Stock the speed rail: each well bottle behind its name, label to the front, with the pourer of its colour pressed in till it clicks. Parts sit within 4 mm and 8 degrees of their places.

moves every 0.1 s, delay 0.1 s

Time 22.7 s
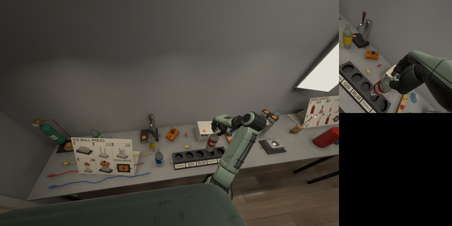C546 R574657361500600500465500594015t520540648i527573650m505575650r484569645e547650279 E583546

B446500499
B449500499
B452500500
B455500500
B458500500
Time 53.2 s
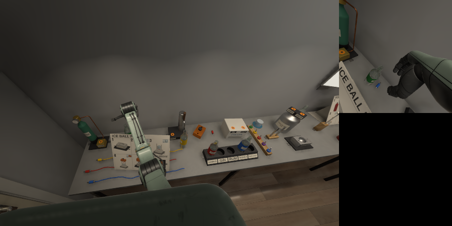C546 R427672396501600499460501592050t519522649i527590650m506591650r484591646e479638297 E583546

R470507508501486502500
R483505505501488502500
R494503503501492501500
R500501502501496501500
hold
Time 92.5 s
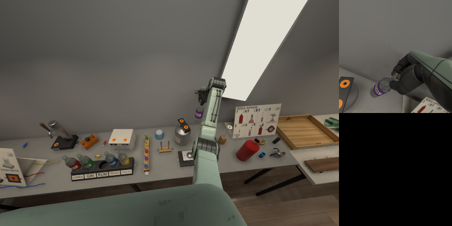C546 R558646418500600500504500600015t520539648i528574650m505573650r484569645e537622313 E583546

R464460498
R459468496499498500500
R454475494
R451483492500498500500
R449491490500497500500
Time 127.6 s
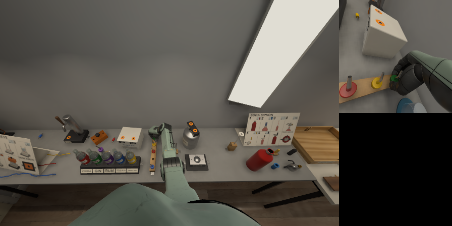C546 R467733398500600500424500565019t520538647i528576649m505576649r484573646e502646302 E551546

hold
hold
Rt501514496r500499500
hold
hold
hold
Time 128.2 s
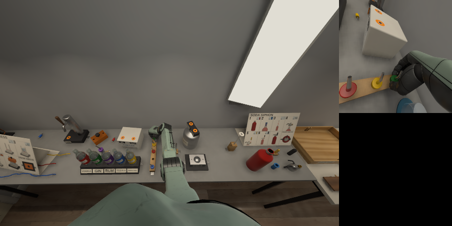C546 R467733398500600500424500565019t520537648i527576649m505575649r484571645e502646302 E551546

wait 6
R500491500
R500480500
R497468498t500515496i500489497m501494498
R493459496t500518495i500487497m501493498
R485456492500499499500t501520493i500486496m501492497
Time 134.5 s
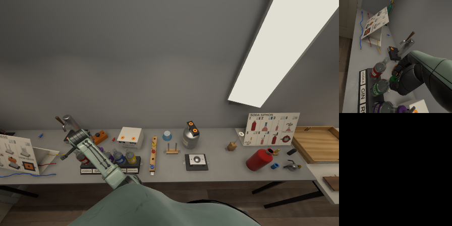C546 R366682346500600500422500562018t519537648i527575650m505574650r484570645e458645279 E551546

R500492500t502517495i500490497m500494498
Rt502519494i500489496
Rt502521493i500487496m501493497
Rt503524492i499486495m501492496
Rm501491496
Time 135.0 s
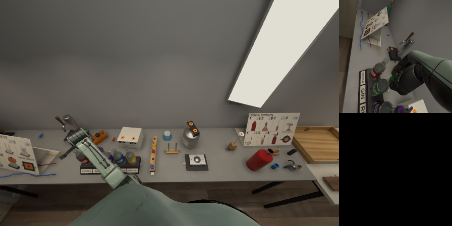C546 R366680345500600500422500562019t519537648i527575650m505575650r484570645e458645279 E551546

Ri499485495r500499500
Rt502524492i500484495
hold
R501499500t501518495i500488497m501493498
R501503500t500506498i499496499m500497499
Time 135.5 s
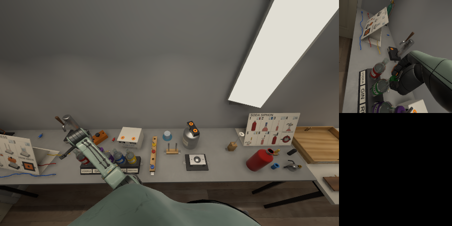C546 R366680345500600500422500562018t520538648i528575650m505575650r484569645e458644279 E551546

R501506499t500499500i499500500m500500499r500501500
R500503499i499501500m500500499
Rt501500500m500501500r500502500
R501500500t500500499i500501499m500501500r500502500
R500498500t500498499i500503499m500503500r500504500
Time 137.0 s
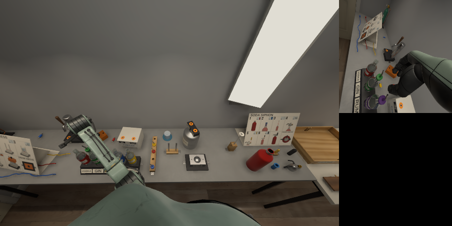C546 R378660350500600501422499563040t519526649i527585650m505586650r484586645e461644283 E551546

R548516518
R546521517
R544525516
R543526516
R543527515
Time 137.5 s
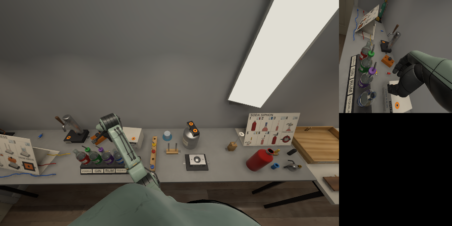C546 R402668359500600500422499562040t519526649i527585650m505586650r484586645e477652283 E551546

R543528515
R543529515
R542528516
R543527516
R544527516
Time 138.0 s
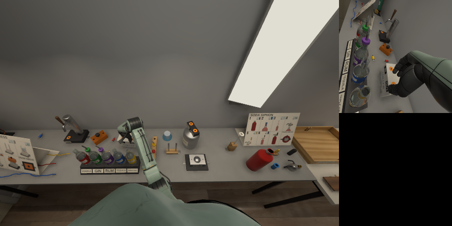C546 R428685368500600500422500562040t519526649i527585650m505586650r484586645e490657280 E551546

R544526516
R543525515
R543526515
R543527516
R539529515
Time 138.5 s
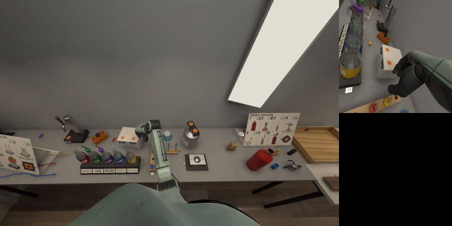C546 R453700377500600500422500562040t519526649i527585650m505586650r484586645e499659280 E551546

R532531512
R520531507
R508528502
R502525500
R500524500
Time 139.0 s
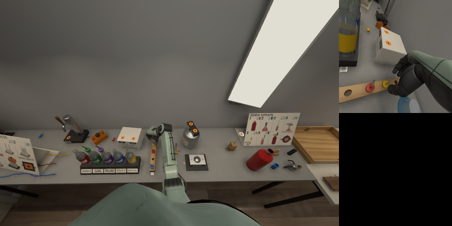C546 R467717382500600500422500562040t519526649i527585650m505586650r484586645e504658282 E551546

R500524500
R500524500
R500522500
R500518500
R500510500
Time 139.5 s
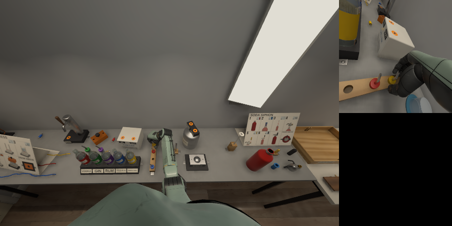C546 R467730382500600500422500562040t519526649i527585650m505586650r484586645e504657284 E551546

R500503499
hold
hold
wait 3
Rt500505500i500498500m500497500r500496500
Rt500506500i500496500m500495500r500495500
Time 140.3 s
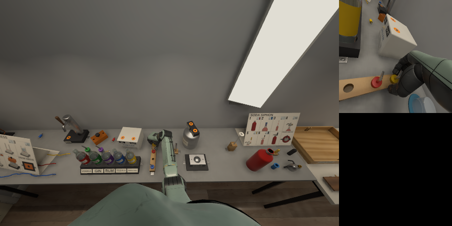C546 R467733382500600500422500563040t519526649i527585650m505586650r484586645e504657284 E551546

Rt500506500r500495500
Rt500505500i500496500m500495500r500495500
Rt500505500i500496500m500495500r500495500
Rt500500499i500496500r500495500
Ri500496500m500495500r500495500
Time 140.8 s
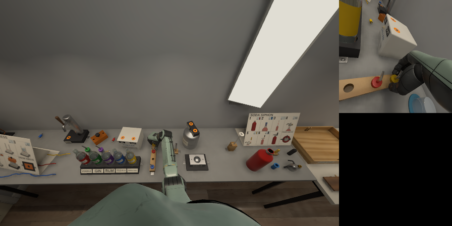C546 R467733382500600500422500562028t519533649i527580650m505579650r484579645e504657284 E551546

Ri500501500m500495500r500495500
Rm500498500r500495500
Rt501509499i500495499m500499499r500498500
Rt502519495i500488497m501496498
Rt502522494i500487497m501495498
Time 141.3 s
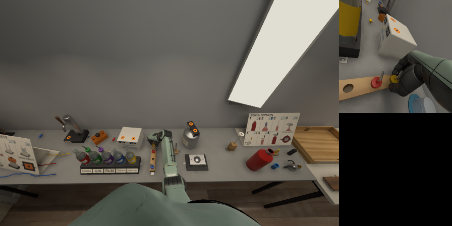C546 R467733382500600500422500562027t519532648i527580650m505576650r484572646e504657284 E551546

R500500500t501514496i499491497
Rt501514496i499490497m500494498r500499500
hold
hold
hold
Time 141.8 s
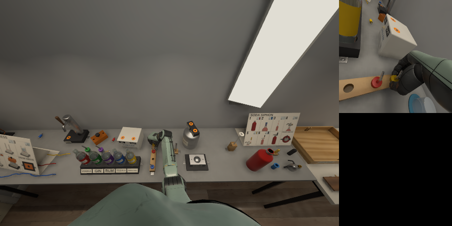C546 R467733382500600500422500563019t520538647i527577649m505576650r484572646e504657284 E551546

hold
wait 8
R500491500
R499479500
R497467497
R494459493t502515496i500489497
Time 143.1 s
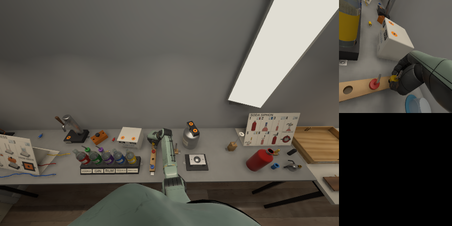C546 R467728382500600500422500563019t520538647i527577649m505575650r484571645e504658283 E551546

R487457487499499500500t502518495i500488497m501493498
R480457482t502521493i499487496m501492497
R476459477t502522493i499486496
R475460475499499500500t502523492i499484495m500490496r500499500
R475460474
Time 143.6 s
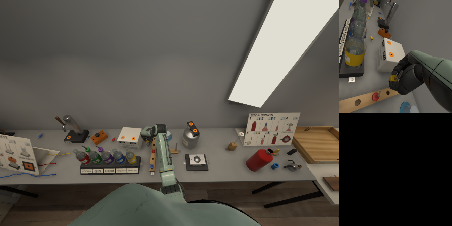C546 R457703373500600501421500562019t520538648i527576650m505575650r484571645e502661276 E551546

R475460474
R475460475499499500500
R475460475
R473463474
R472467472
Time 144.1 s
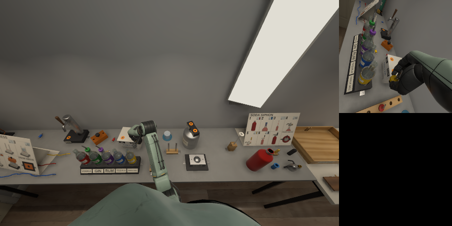C546 R444680359500600501421500561018t520538648i528576650m505575650r484570645e498662272 E551546

R472474471499499500500
R474482474
R481492481
R489501490
R496510495t502520494i499486496m501492497
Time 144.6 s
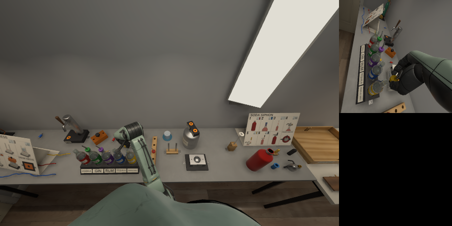C546 R431671346500600501420500560018t520538648i528576650m505575650r484570645e492662270 E551546

R500515499t502515496i499489497m501493498
R500511500
hold
Rm500494497
hold
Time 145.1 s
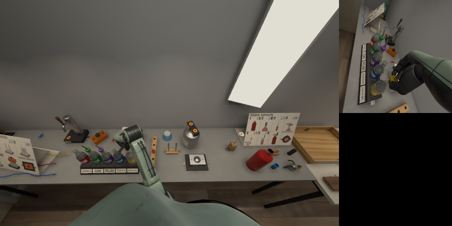C546 R430675346500600500420500560019t520537648i527576650m505575650r484570645e493663268 E551546

hold
hold
hold
R500501499
R499503499
R499508499
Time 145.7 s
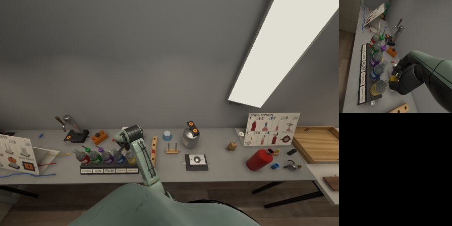C546 R430675346500600500420500560019t520537648i527576650m505574650r484570645e493663267 E551546

R500512500500499500500
R500508500
hold
hold
R500506500
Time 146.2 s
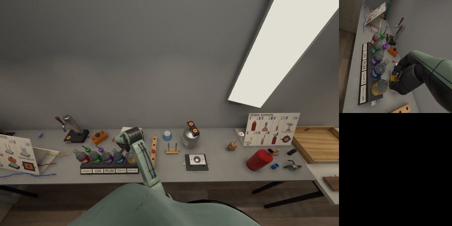C546 R430679345500600500420500560019t520537648i527576650m505574650r484570645e494663266 E551546

R500511500
R500511500
R500510500t500516495m501495498
R500512500t501519494i500488496m501494498
R500512500t501522493i500487496
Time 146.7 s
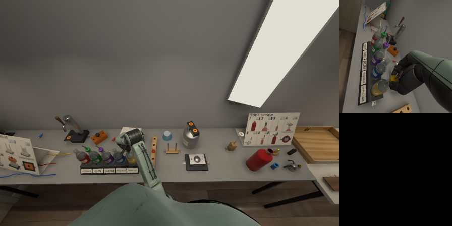C546 R429682346500600500420500560019t520537648i527576650m505574649r484570645e494664265 E551546

Rt502524492i500486496m501493498
hold
R500506500
R500501500
R500496500
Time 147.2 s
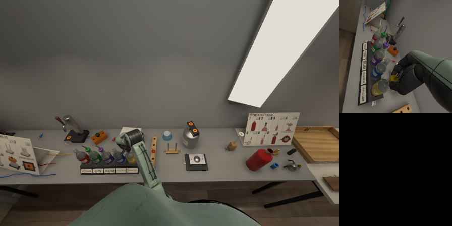C546 R429682346500600501420499560018t520538648i528576650m505575650r484570645e494664265 E551546

R500493500500500500500
R500493500
hold
hold
R500497500i498485495m500491496
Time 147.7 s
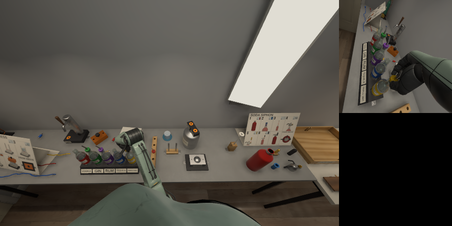C546 R430680345500600500420500560018t520538648i528576650m505575650r484570645e494663265 E551546

hold
hold
hold
hold
hold
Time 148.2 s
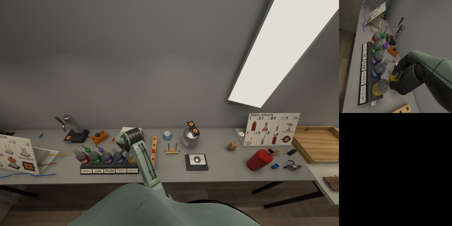C546 R430680345500600500420500560018t520538648i527576650m505575650r484570645e494663265 E551546

hold
hold
hold
R500503499t501513496i500491497m501495498
R500506499t500501500i500499500m500499500
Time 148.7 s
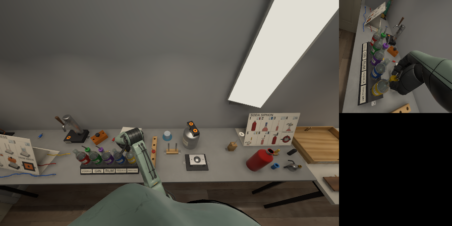C546 R430680345500600500420500560018t520538648i527576650m505575650r484570645e494663265 E551546

R500504500t500499500i500501500m500501500r500501500
hold
R500500500t500500499i500501500m500501500r500502500
R500498500i500501500m500502500r500502500
R500490499t500496500i500505500m500505500r500505500
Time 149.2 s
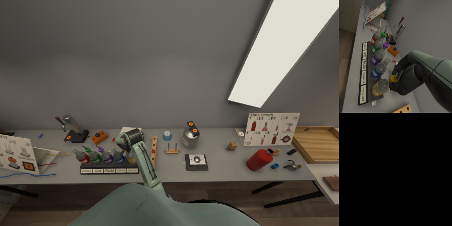C546 R430682346500600500420500560022t520536648i527578650m505576650r484571645e494664265 E551546

R500480499t500491500i500508499m500509499r500510500
R500471500t500491501i500507500r500510500
R501466500t500494501i500504500r500510500
R503471503499501500500
R506481507
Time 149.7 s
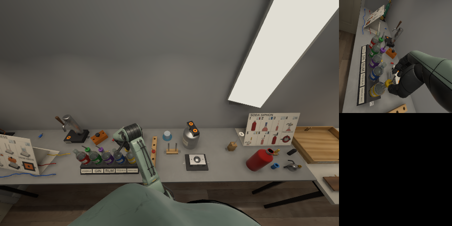C546 R430669345500600501420499560040t519526648i527586650m505585649r484583645e492662270 E551546

R515496513500502500500t500501500
R524510518
R531522513500501500500
R535531504
R534537493
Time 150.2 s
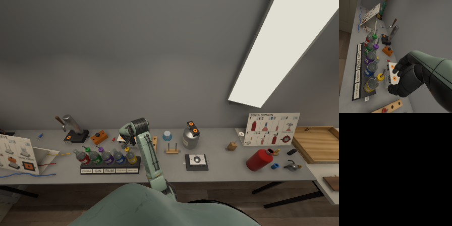C546 R440670352500600500421500562040t519527649i527586650m505586649r484586646e495661272 E551546

R530539484
R527541481
R526542482500499499500
R526543482
R525542482500499500500
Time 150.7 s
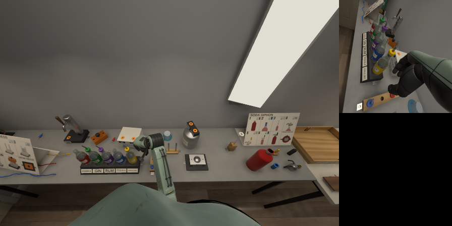C546 R455689346499600500421499562040t519527649i527586650m505586649r484586646e505667254 E551546

R522541482500499500500
R518540484500499499500
R511535490
R504529497
R501526499
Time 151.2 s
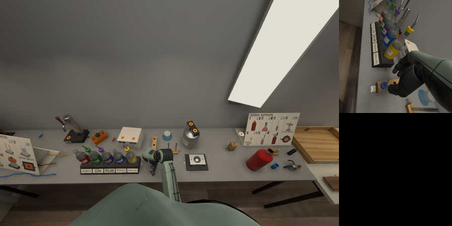C546 R467714336500600500420500560040t519527649i527586650m505586649r484586646e509668238 E551546

R500524500
R500523500
R500523500
R500521500
R500518500
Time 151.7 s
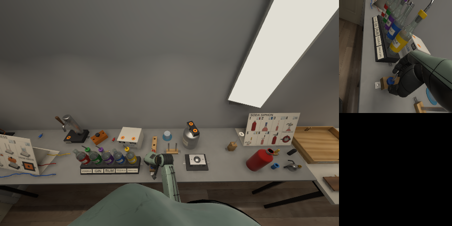C546 R467728336500600500420500560040t519527649i527586650m505586649r484586646e509668237 E551546

R500511500
hold
Rm501500501
hold
hold
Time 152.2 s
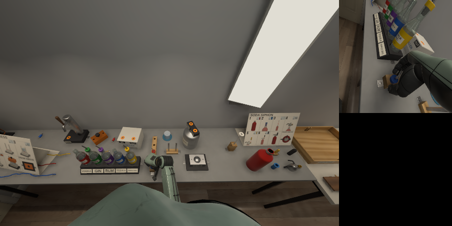C546 R467733336500600500420500560040t519527649i527586650m505586650r484586646e509668238 E551546

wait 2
Rt500504500i500496500m500497500r500496500
Rt500505500i500494500m500495500r500495500
Rt500505500r500495500
Rt500505500i500494500m500495500r500495500
Rt500504500i500494500m500495500r500495500
Rt500504500i500499500m500495500r500495500
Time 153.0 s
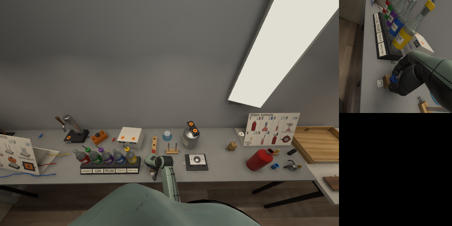C546 R467733336500600500420500560029t520532649i527580650m506580650r484581645e509668237 E551546

Rt500499500m500495500r500495500
Rm500498500r500495500
Rt501511497i499491498m500498499r500495500
Rt502521494i499486496m500496498
Rt503529491i499481495m500493497
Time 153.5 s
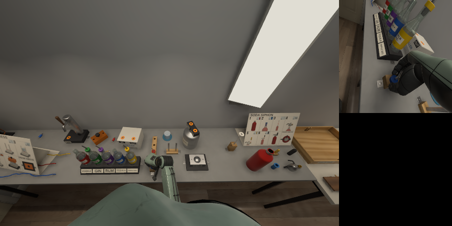C546 R467733336500600500420500560026t519533649i527579650m506576650r484573646e509668237 E551546

Rt503524492i500484495
Rt503521493i500485495
Rt503523492i500484495m500492497
Rt503520493i499485495m500493497
Rt503523492i499484495m500492497
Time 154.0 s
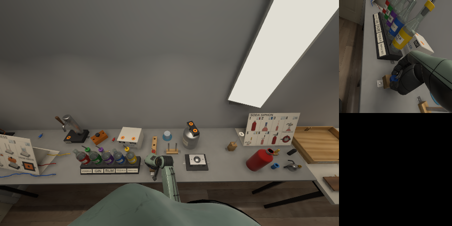C546 R467733336500600500420500560019t519538648i528576650m505576650r484571646e509668237 E551546

hold
R500496500
R500487500m501493497
R499475501t502516495i499487496m501495498
R497464504t502514496i499488496
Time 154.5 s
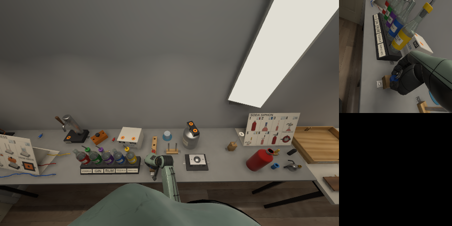C546 R467730336500600500420500560018t518538648i528576650m505575649r484571646e509668237 E551546

R492458509t502516495i499487496
R486456515t502519494i499486495m501494497
R481457519t503522493i499485495m501493497
R478458522t503520494i499486496
R476459521t502515496i499489497m500495499
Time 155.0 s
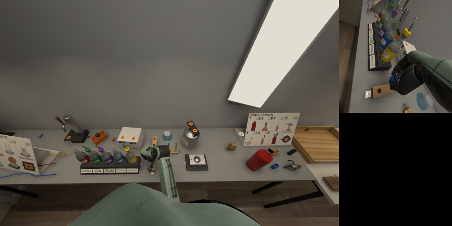C546 R462708342500600500420500560019t518538648i528576650m506576649r484571645e507668245 E551546

R475459519
R474459517500499501500m500495498
R473459516
R472459514
R470460512
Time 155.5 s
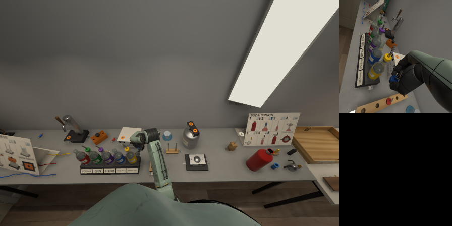C546 R449687351500600500420500560019t518537648i528576650m505576650r484571645e500664265 E551546

R468461509500499500500
R465463505
R462469499500499501500
R459477493500499501500
R458490485
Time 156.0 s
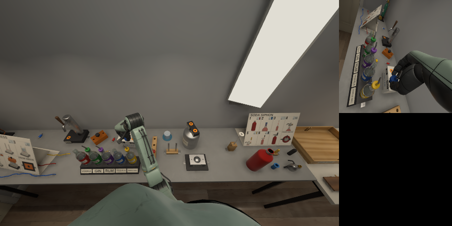C546 R431666356500600500419500559019t518537648i528576650m505576649r484571645e488657280 E551546

R459504477500499500500
R467516476t503517495i499488496
R479524483t503520494i499486496m500494498
R490525491t504522492i499485495m500493497
R497522497t504523492i499484495
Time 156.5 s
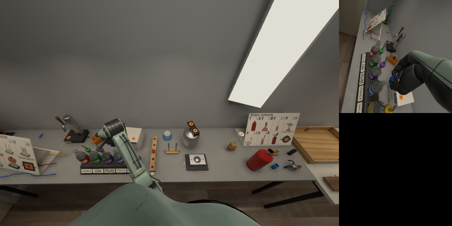C546 R410668346501600500418501558019t518537648i527576650m505575649r484571645e481657276 E551546

R501516500t503520493i499486495
Rt502514496i499488496m501495498
hold
Rt503515496
hold
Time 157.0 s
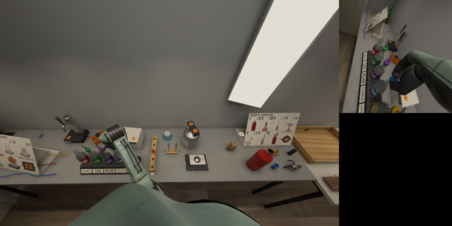C546 R409675345500600500418500558019t518537648i527576650m505575649r484571645e483659273 E551546

R500500500
hold
hold
R499501500
R499503500
R499508500
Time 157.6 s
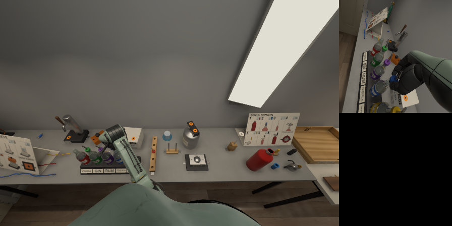C546 R408675345500600500418500558019t518537648i527576650m505575649r484571645e483659273 E551546

R500512500
R500508500
hold
hold
R500505500
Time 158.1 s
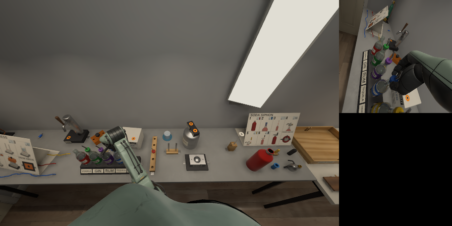C546 R408679345500600500418500558019t518537648i527576650m505575649r484571645e484659271 E551546

R500510500
R500512500
R500510500t501516496i500489497
R501511499t502519494i500488496
R500512500t502522493i500487496m500495498
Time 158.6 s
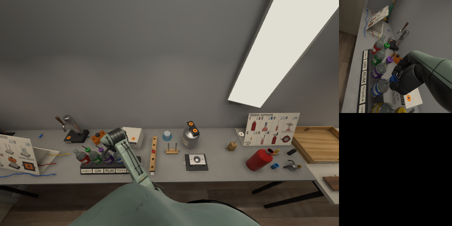C546 R408682346499600500418499558019t518537648i527575650m505575649r484571645e484660271 E551546

R500511500t503524492i499485495m501494498
R500510500t504524492
R500505500
R500500500m500494498
R499495500
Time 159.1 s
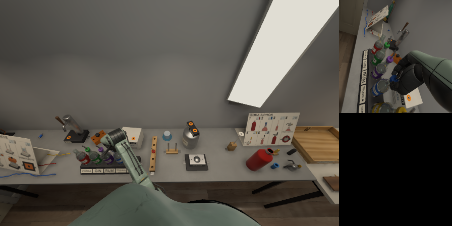C546 R408682346499600500418499558019t518537648i527575650m506575649r484571645e484660271 E551546

R500492500
R500492500t503521493i499486496m500495498
R501494499t504524492i499485495m501494498
Ri499484495
R500498500
